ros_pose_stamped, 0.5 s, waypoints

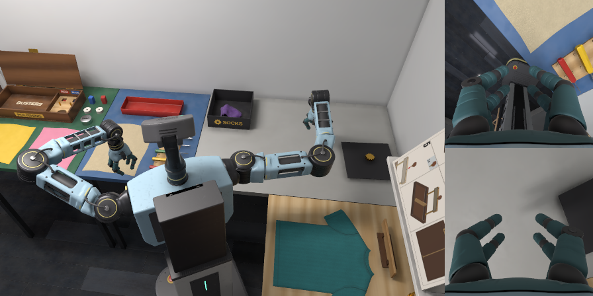R 303 -696 116, 17 -21 -96, -77 -63 0, 52, tips 18 -34 131, 19 34 131, -19 33 131, -19 -33 131. L 386 175 111, 0 0 -100, 35 -94 0, 30, tips 19 23 131, 19 -23 131, -19 -23 131, -19 23 131. Base. Camera -682 74 1279, 65 -20 -74, -33 -94 -3
right_pose: {position: {x: 0.3034, y: -0.6960, z: 0.1160}, orientation: {x: 0.895, y: -0.423, z: 0.125, w: 0.060}}
right_gripper: {position: 0.0518}
right_thumb: {thumb_x: 0.0185, thumb_y: -0.0340, thumb_z: 0.1308}
right_index: {index_x: 0.0186, index_y: 0.0340, index_z: 0.1310}
right_middle: {middle_x: -0.0186, middle_y: 0.0333, middle_z: 0.1308}
right_ring: {ring_x: -0.0186, ring_y: -0.0333, ring_z: 0.1307}
left_pose: {position: {x: 0.3856, y: 0.1746, z: 0.1112}, orientation: {x: 0.984, y: 0.180, z: -0.001, w: 0.001}}
left_gripper: {position: 0.0301}
left_thumb: {thumb_x: 0.0187, thumb_y: 0.0230, thumb_z: 0.1309}
left_index: {index_x: 0.0186, index_y: -0.0233, index_z: 0.1308}
left_middle: {middle_x: -0.0186, middle_y: -0.0234, middle_z: 0.1308}
left_ring: {ring_x: -0.0186, ring_y: 0.0230, ring_z: 0.1309}
base: {forward: 0.0000, left: 0.0000, turn_left: 0.000}

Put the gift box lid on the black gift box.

right_pose: {position: {x: 0.1512, y: -0.8341, z: 0.1098}, orientation: {x: 0.823, y: -0.544, z: 0.133, w: 0.091}}
right_gripper: {position: 0.0522}
right_thumb: {thumb_x: 0.0185, thumb_y: -0.0342, thumb_z: 0.1308}
right_index: {index_x: 0.0186, index_y: 0.0343, index_z: 0.1310}
right_middle: {middle_x: -0.0186, middle_y: 0.0337, middle_z: 0.1308}
right_ring: {ring_x: -0.0186, ring_y: -0.0337, ring_z: 0.1307}
left_pose: {position: {x: 0.3855, y: 0.1747, z: 0.1111}, orientation: {x: 0.984, y: 0.180, z: -0.001, w: 0.002}}
left_gripper: {position: 0.0300}
left_index: {index_x: 0.0186, index_y: -0.0234, index_z: 0.1305}
left_middle: {middle_x: -0.0186, middle_y: -0.0232, middle_z: 0.1308}
left_ring: {ring_x: -0.0186, ring_y: 0.0237, ring_z: 0.1307}
